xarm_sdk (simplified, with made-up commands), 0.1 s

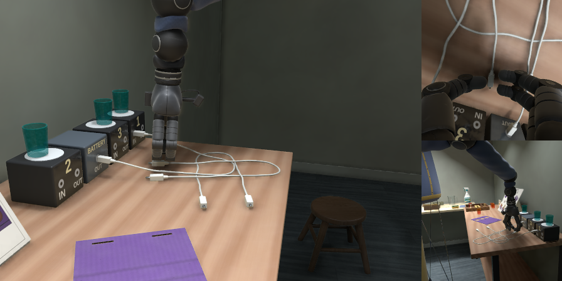R 736 151 26, 5 5 -100, -79 61 -1, 19, tips 0 -21 157, 15 21 159, -15 21 159. Camera 11 694 365, 68 -66 -31, -69 -72 2
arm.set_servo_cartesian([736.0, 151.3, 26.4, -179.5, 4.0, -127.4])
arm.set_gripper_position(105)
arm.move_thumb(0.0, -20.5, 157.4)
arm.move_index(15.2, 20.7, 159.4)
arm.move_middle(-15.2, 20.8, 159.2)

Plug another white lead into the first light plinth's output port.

arm.set_servo_cartesian([735.3, 151.3, 8.3, -179.5, 4.2, -127.4])
arm.set_gripper_position(50)
arm.move_thumb(0.0, -16.0, 155.9)
arm.move_index(15.2, 15.5, 158.5)
arm.move_middle(-15.2, 15.7, 158.3)
